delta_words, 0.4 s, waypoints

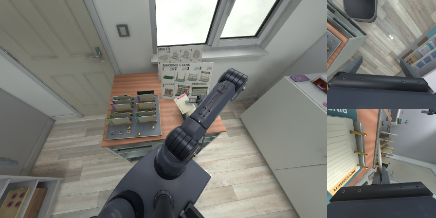R 177 648 500, -97 26 4, -26 -93 -27, 3. L -608 454 18, 0 100 0, -69 0 -72, 110. Base. Head -46 56. Camera 755, 0 83 56, 100 0 0

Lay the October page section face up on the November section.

R right 57 down 9 near 21 tipnear 10 cw 9 tipleft 8 close 3 L left 1 near 1 tipaway 0 B501500500 E500500
